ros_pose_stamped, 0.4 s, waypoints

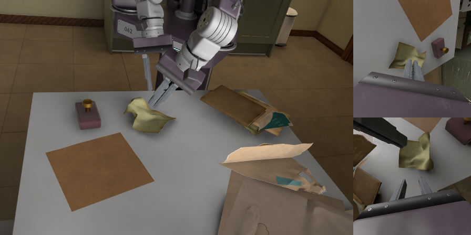R 350 144 60, 26 41 -87, 47 -85 -26, 38. L 454 199 84, 9 -42 -90, 21 -88 43, 5. Camera 1051 521 559, -73 -31 -61, -49 86 16
right_pose: {position: {x: 0.3503, y: 0.1437, z: 0.0596}, orientation: {x: -0.944, y: -0.214, z: -0.176, w: 0.178}}
right_gripper: {position: 0.0380}
left_pose: {position: {x: 0.4541, y: 0.1990, z: 0.0842}, orientation: {x: 0.970, y: 0.111, z: 0.022, w: 0.217}}
left_gripper: {position: 0.0053}

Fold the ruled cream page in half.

right_pose: {position: {x: 0.3857, y: 0.1036, z: 0.0662}, orientation: {x: -0.940, y: -0.159, z: -0.048, w: 0.299}}
right_gripper: {position: 0.0500}
left_pose: {position: {x: 0.4467, y: 0.2334, z: 0.0398}, orientation: {x: 0.931, y: 0.107, z: 0.037, w: 0.347}}
left_gripper: {position: 0.0003}
